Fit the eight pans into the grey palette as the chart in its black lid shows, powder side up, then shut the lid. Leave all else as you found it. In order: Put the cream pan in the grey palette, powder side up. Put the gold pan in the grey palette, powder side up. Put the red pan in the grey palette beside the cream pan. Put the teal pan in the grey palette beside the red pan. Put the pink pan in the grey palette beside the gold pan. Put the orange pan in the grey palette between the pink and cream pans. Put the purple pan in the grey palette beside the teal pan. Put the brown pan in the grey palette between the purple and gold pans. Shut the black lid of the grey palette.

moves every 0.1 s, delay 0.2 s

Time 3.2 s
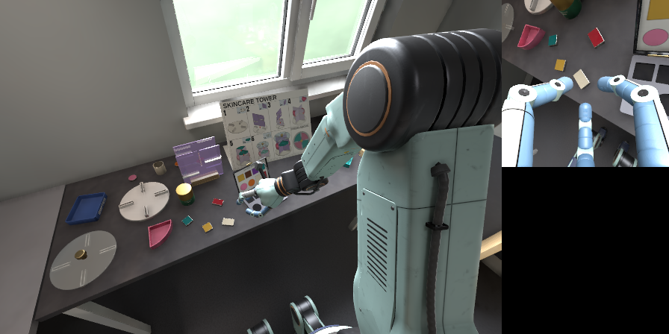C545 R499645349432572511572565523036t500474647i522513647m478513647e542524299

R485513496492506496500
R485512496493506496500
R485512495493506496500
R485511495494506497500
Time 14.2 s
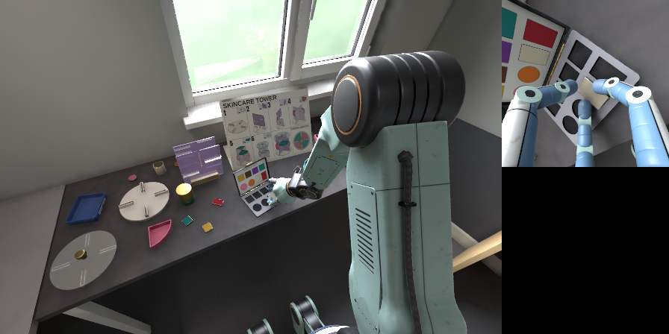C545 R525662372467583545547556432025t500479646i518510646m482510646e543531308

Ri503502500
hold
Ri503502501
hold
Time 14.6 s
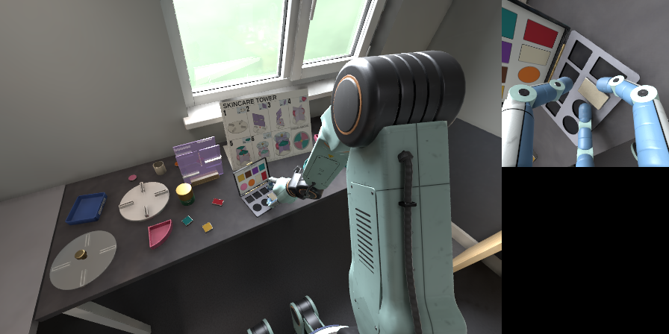C545 R525662372467583545547556432036t500474647i522512646m477513646e543531308

R500499500i500500501
R499498500i499500500
R499496500
R500493500
R500491500500499500500t500498500i501500499m498502500
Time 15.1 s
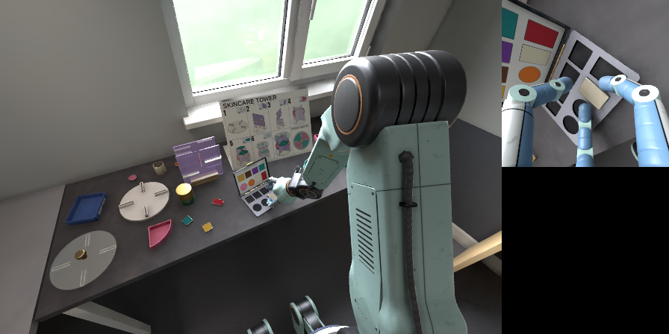C545 R525662372467583545547556432037t500474647i524514647m477513646e543531308

R495490499501494499500
R489490499503488498500i502501500
R482490497504482498500
R476489495505476498500
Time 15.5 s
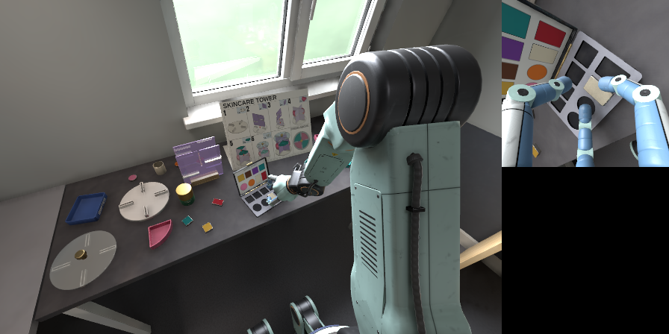C545 R524658372465583544550556434039t500472647i524514646m476514646e543528305

R468492491504471499500
R463496486503468499500
R461500483501468500500
R460502481500468501500
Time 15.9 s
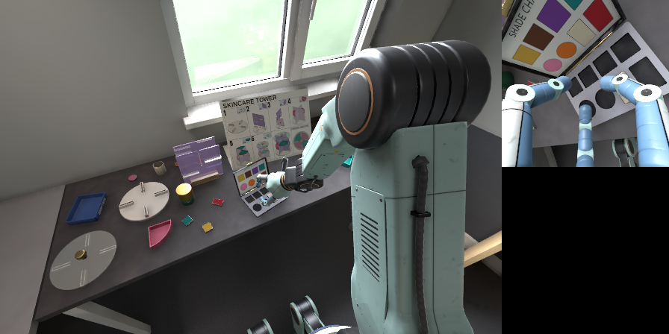C545 R514654370454581536570558459041t500472647i525514647m475515646e542527304

R459504478499467502500
R458504476498467502500
R457503474497468502500
R456502473496469503500
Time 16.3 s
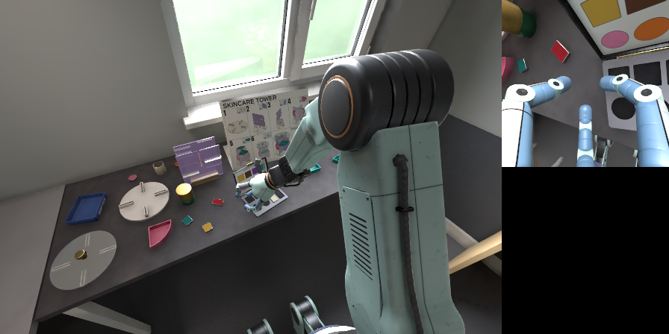C545 R496655360442581511581559497041t500472647i525515647m475515646e538531307

R457503473496471504500
R460503474495474503500
R469502479496481502500
R478501485497487502500
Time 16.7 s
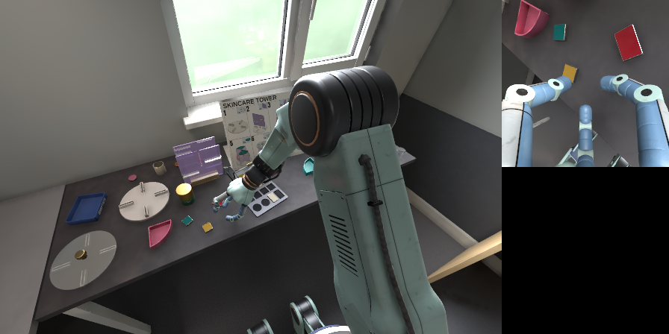C545 R477656348441578479572562530041t500472647i525515647m475515646e530537311

R489501492
R496500498499498501500
R500500500
hold
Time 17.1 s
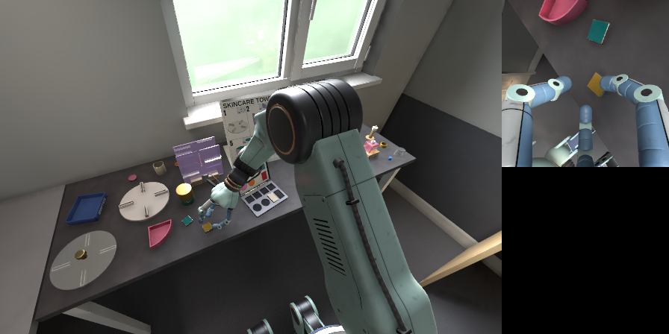C545 R468657341446576463563565542041t500472647i525515647m475515646e524541313

R500501500
R497506499501499500500
R494511498
R494513498500499500500
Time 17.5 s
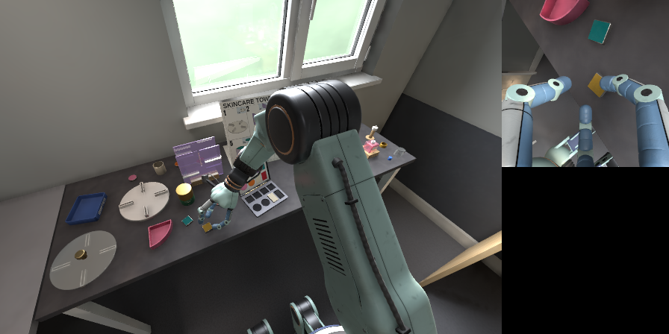C545 R467657341446575463563566541041t500472647i525515647m475515646e524541314

R495512498500498500500t500506500i495497500m504497500
R497509498t500505500i497498500m503498500
R498507499t500503499i496498499m503498499
Rt500504500i496498500m503498500
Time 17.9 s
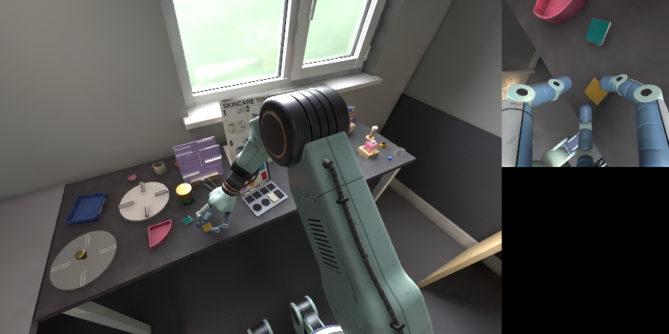C545 R465662340446575462562566543039t500473647i524514647m476514646e521545316

Rt500504500i496498500m503498500
R500500500t500504500i501500500m500500501
Rt500501500i498499500m502500500
Rt500502500i496498499m504499499
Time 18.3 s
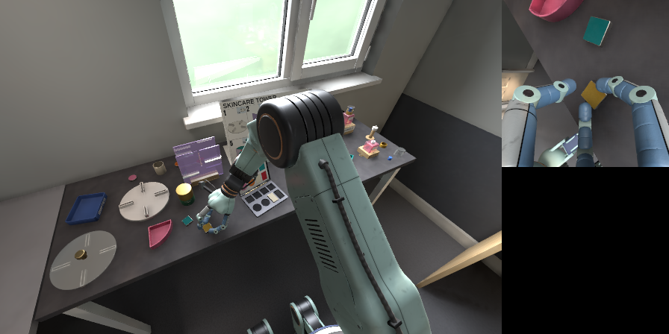C545 R465664339447575462562566544029t500479646i520511647m479511646e520546316

hold
Ri496498499m504499499
Rt500501499i496499499m503499499
R500498500m503499499
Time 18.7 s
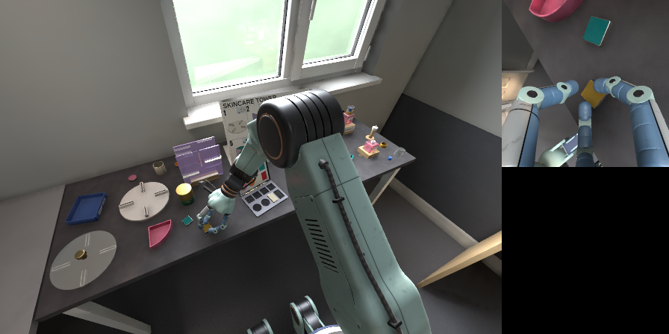C545 R465664339447575462562566544024t500482646i518509646m481510646e520546316

R500495500
R504491502
R508488504
R508487505
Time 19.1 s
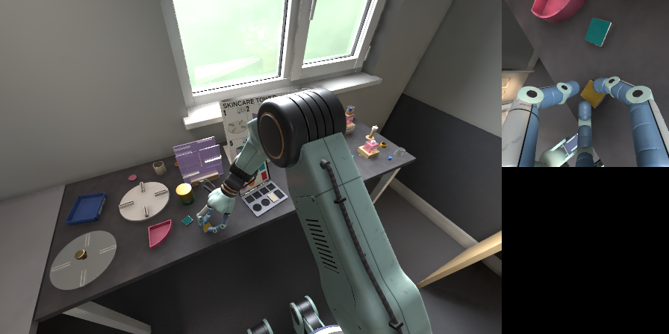C545 R465662339447576462562566544023t500483645i518509646m481510646e521545316

R506488505
R503492503
hold
R500500500
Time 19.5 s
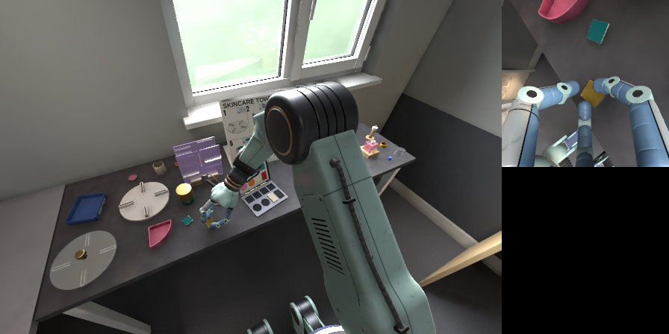C545 R468657342446575462562566544023t500483645i518509646m481510646e523542314

hold
hold
hold
hold
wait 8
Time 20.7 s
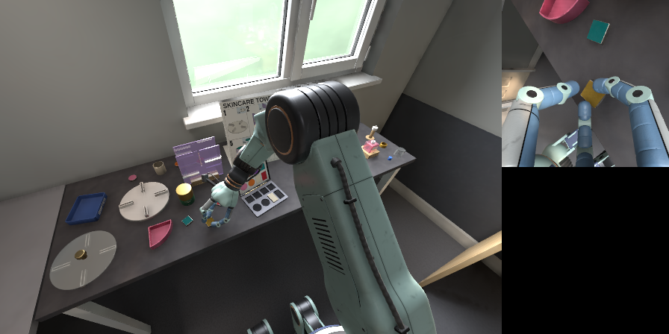C545 R468657342447575462562566544023t500483645i518509646m481510646e524542314

hold
R505498504501506500500
R510497509502512499500
R514497512502519499500
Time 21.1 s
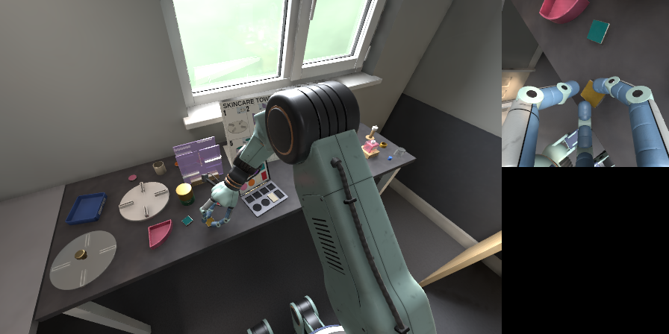C545 R468657342446576463562566543023t500483645i518509646m481510646e524542314

R515498515502524499500
R517499516501528498500
R519500516501530499500
R520500516501531499500
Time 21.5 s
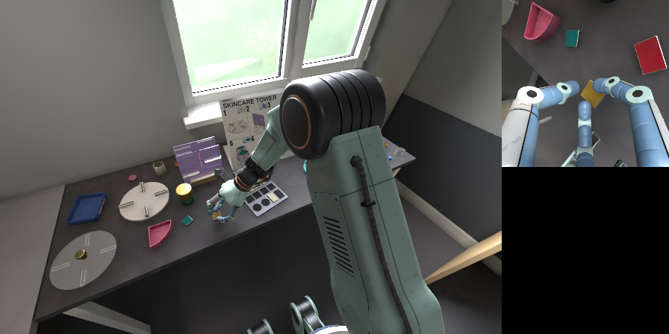C545 R474656348439577482573563524023t500483645i518509646m481510646e528537311

R521499516500532499500
R522497516500532500500
R523497516500531500500
R524497515500530500500
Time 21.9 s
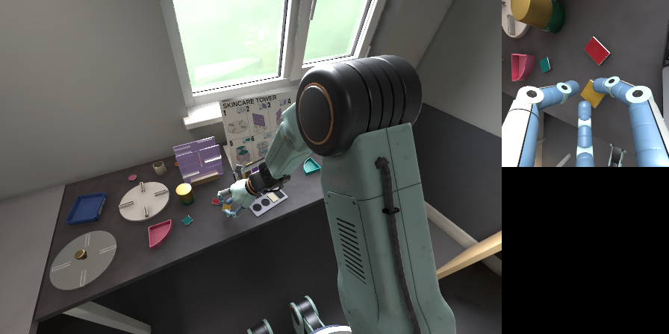C545 R482655356439578512577562488023t500483645i518509646m481510646e532532306

R524496514500529500500
R523496515500528500500
R521498516500526501500
R518504515500522500500
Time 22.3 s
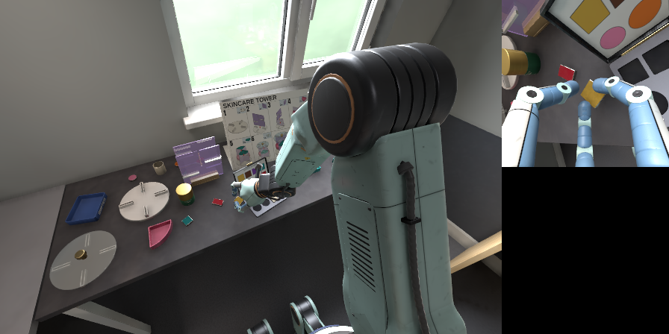C545 R493654363450578537564563456023t500483645i518509646m481510646e534527302

R514509512499518499500
R510511509498513499500
R507510506498509499500
R504506504499505500500
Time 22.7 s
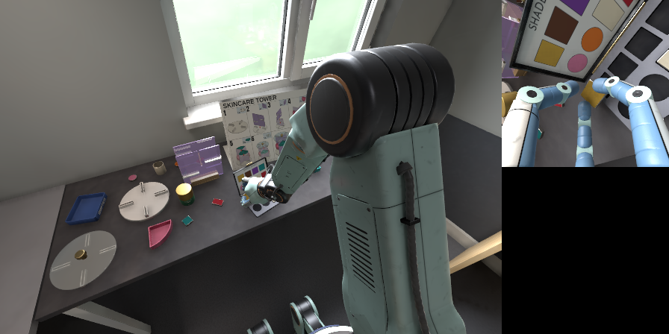C545 R501656369463579549548562438023t500483645i518509646m481510646e534527301

R501502501500502500500
hold
hold
hold
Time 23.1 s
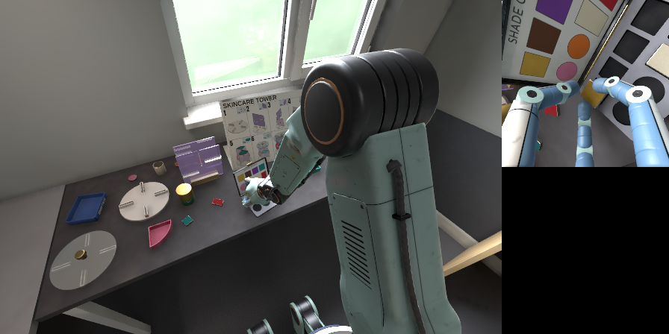C545 R502658370467579551544561434023t500483645i518509646m481510646e533529303

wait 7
R500504500
R500507501501500501500
R500506501
R500504500
hold
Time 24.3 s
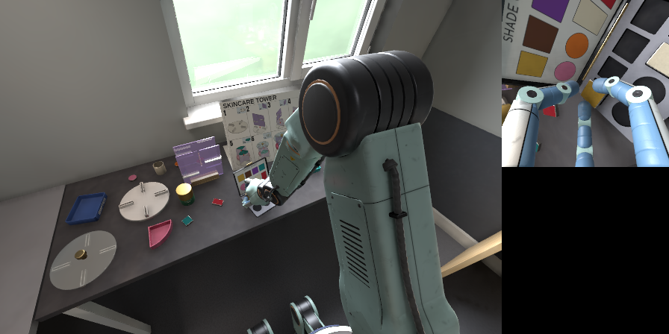C545 R502660371466579551544561434023t500483645i518509646m481510646e533530305

hold
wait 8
R500501500
R500502500
R500503500
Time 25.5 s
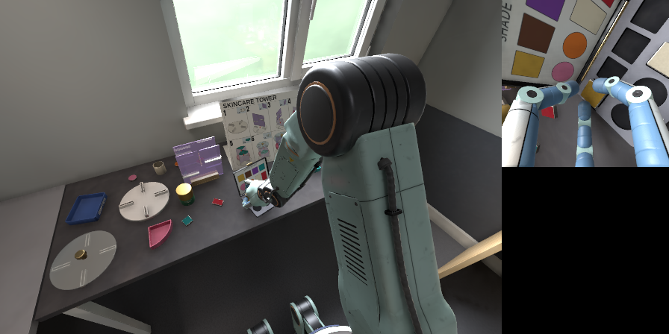C545 R502661371466579551544562435023t500483645i518509646m481510646e532531306

hold
R500502500
hold
hold
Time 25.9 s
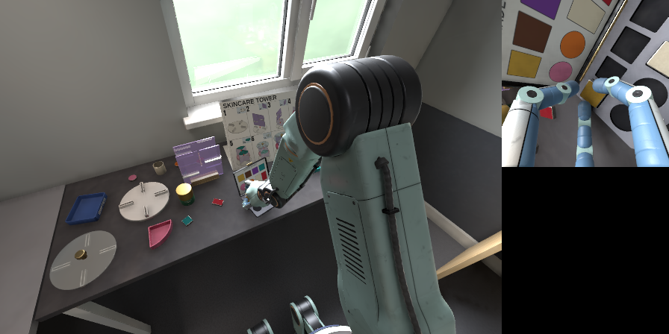C545 R502662371466579551544562435023t500483645i518509646m481510646e532532306

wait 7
R501500499
R502500498
hold
hold
R500501500
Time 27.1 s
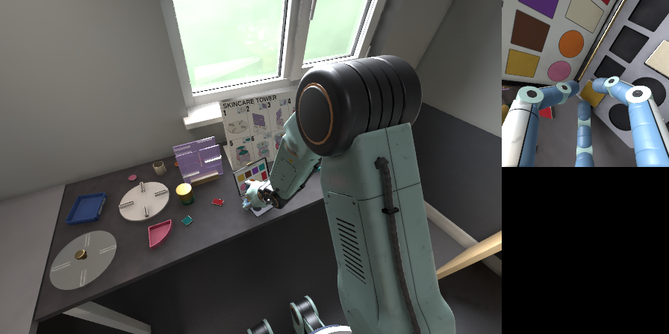C545 R503662370466579551544562435023t500483645i518509646m481509646e532532306

hold
hold
hold
hold
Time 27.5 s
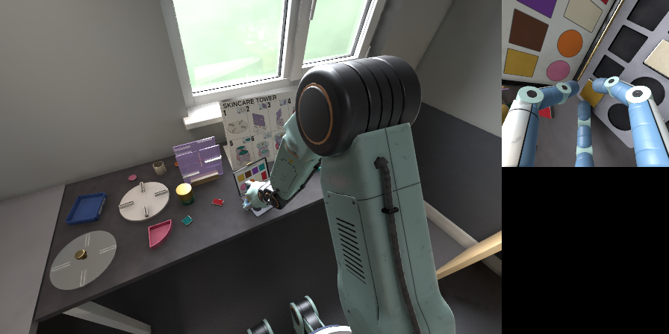C545 R503662370466579551544562435023t500483645i518509646m481509646e532532307

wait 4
Ri497500499
R499500501t500497501i500502500m501502500
Rt500492501i504504500m497504500
Rt500489501i507505500m495505500
Rm494504500
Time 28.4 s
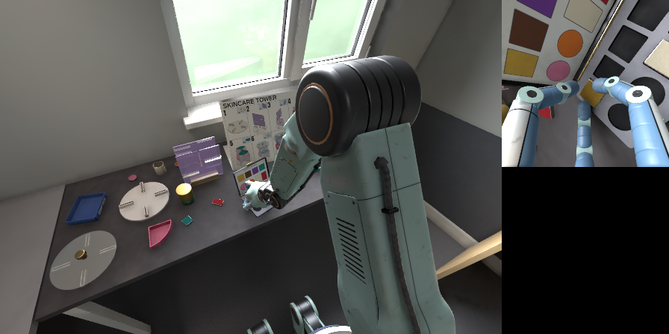C545 R503662370466579551544562435024t500482646i518509646m481510646e532532307

hold
Rm498501501
hold
hold
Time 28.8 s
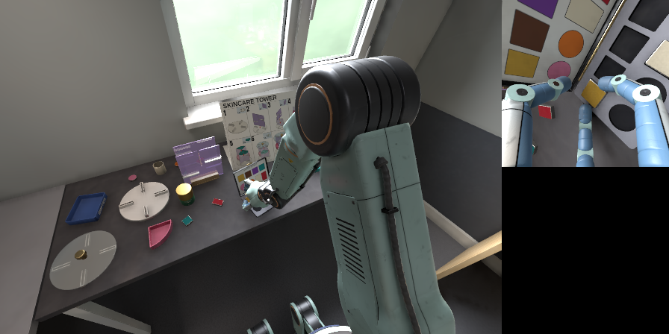C545 R502662370466579551544562435040t500471647i524513646m476514646e532532307

Rm498501501
R500500500
R500498500
R500495500m498502501
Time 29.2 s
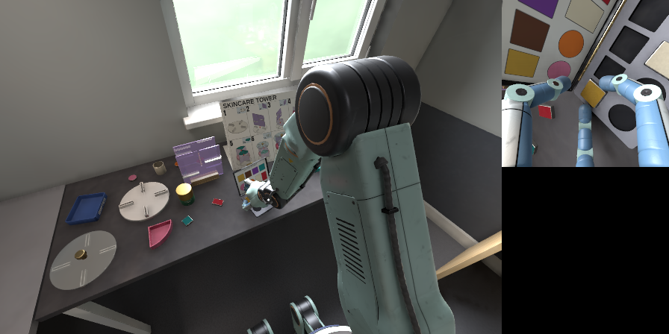C545 R502662370466579551544562435041t500471647i525514646m476514646e532532307

R500492500m500501500
R500491499500499500500t500501500i499500500m502499499
R498490496500496499500t500505498i494497498m507496497
R494488493500491499500t500501500i499500500m502499500
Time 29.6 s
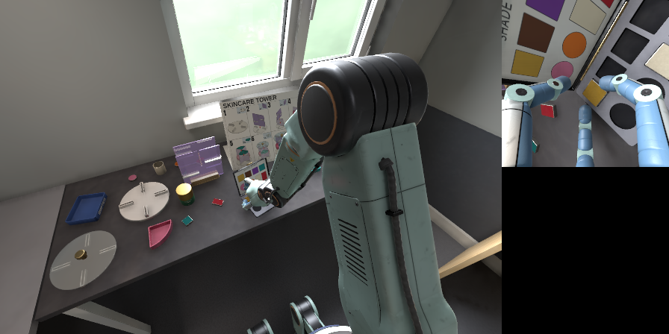C545 R503660370466579551544562435042t500471647i525514646m474515647e533530305

R489488490500487499500t500504499i495497499m505497499
R485489490499485499500t500499501i500500501m499500501
R480493491496487499500t500500501i501501501
R477497493494489500500m498501501
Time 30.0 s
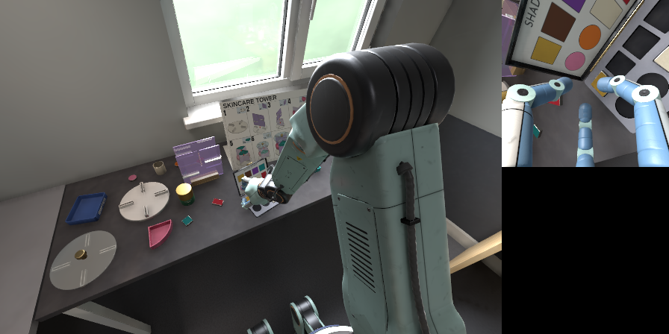C545 R500655367461579547552561441035t500474646i522512646m478513646e534527301

R475499496493492502500
R474500497492494502500
R474501498492494500500
R474501499492494499500
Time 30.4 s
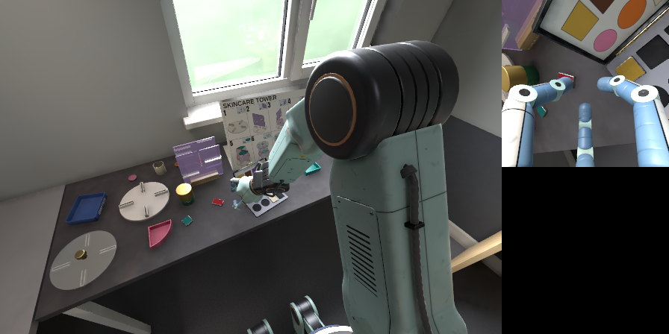C545 R490653364454582534561557446036t500474647i522513647m478513647e533527300

R475501500492495498500
R476501501493495497500
R476502502494494495500
R479503504497492492500
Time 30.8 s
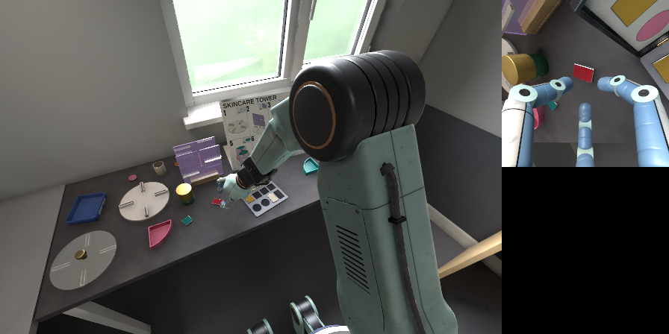C545 R479654363453586520567550444036t500474647i523513647m478513647e529530303

R485504508502488490500
R492506511505485489500
R497505510506486491500
R500504508505490494500
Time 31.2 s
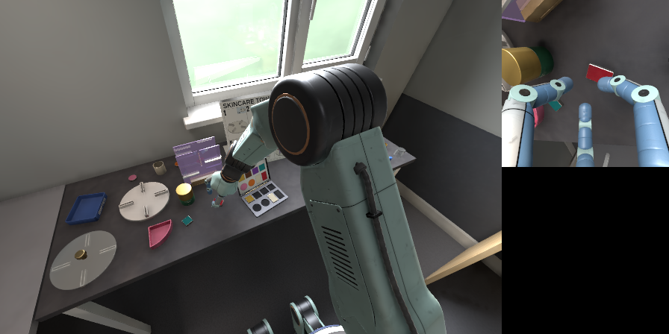C545 R470655365461591511578539452036t500474647i523513647m478513647e523534306

hold
hold
R499506499500496500500
R499512498500493500500
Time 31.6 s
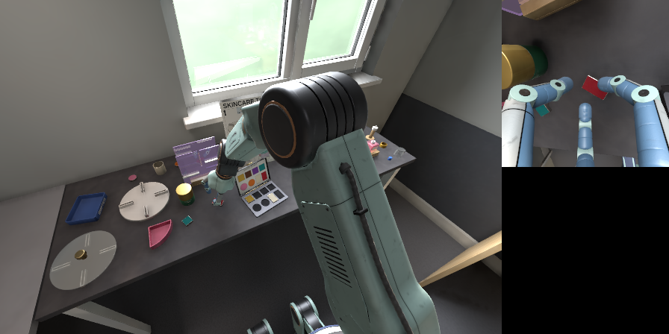C545 R470657368468594512588534467036t500474647i523513647m478513647e521536307

R499514499500493500500
R500512499501494500500t500507500i495497500m505497500
R500510498t500503499i498499499m502499499
R500508499500499500500t500503499i496498499m504498499
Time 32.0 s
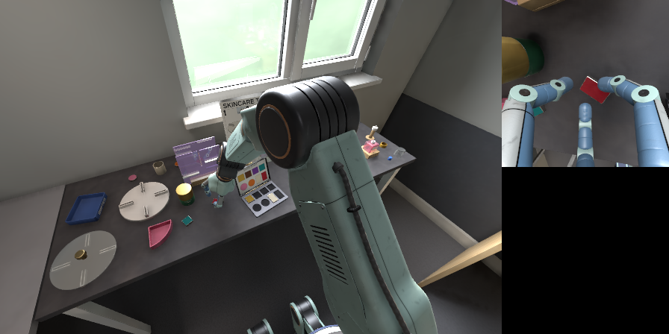C545 R470661368467594509590534474036t500474647i523513647m478513647e520539309

Rt500505500i496497500m504498500
Rt500504501i497498501
Rt500504500i502501500m499501500
Rt500501499i498499499m502499499
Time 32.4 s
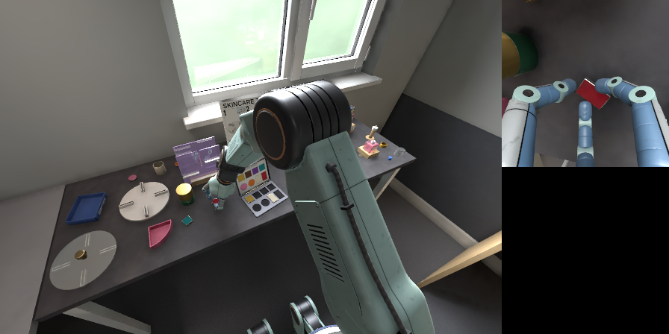C545 R470665367467594509591534477026t500479646i519511646m481511646e519541311

Rt500501499i496499499m503498499
Ri496498499m504498499
hold
Rt500501500
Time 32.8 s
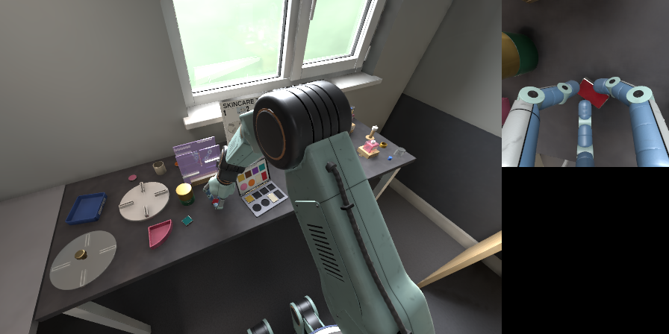C545 R470664367467594509591534477021t500483646i517509646m483509646e519541311

R500499500
R500496500i497500499
R500491500
R500487500
